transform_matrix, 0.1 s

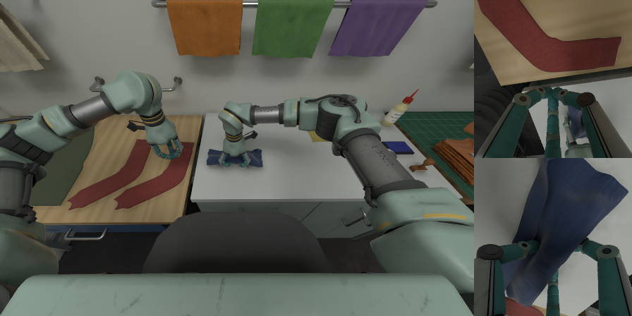R 507 9 430, 1 -1 -100, -100 1 -1, 46, tips 0 -32 140, 27 16 143, -25 15 140. L 459 229 539, -1 -1 -100, 93 36 -1, 0, tips 0 7 146, 7 -4 147, -7 -4 147. Base. Head 0 52. Camera 102 1 973, 62 0 -79, 0 -100 0
right matrix: -0.007 -1.000 0.008 0.507 -1.000 0.007 -0.013 0.009 0.013 -0.008 -1.000 0.430; gripper: 0.046; thumb: 0.000 -0.032 0.140; index: 0.027 0.016 0.143; middle: -0.025 0.015 0.140
left matrix: -0.358 0.934 -0.005 0.459 0.934 0.358 -0.012 0.229 -0.010 -0.009 -1.000 0.539; gripper: 0.000; thumb: 0.000 0.007 0.146; index: 0.007 -0.004 0.147; middle: -0.007 -0.004 0.147
base: 0.000 0.000 0.000
head: -0.002 0.902

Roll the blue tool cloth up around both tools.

right matrix: -0.007 -1.000 0.009 0.507 -1.000 0.007 -0.011 0.009 0.010 -0.009 -1.000 0.427; gripper: 0.036; thumb: 0.000 -0.029 0.138; index: 0.022 0.013 0.141; middle: -0.021 0.013 0.138
left matrix: -0.358 0.934 -0.005 0.460 0.934 0.358 -0.012 0.229 -0.010 -0.009 -1.000 0.539; thumb: 0.000 0.004 0.144; index: 0.002 -0.002 0.145; middle: -0.003 -0.002 0.144
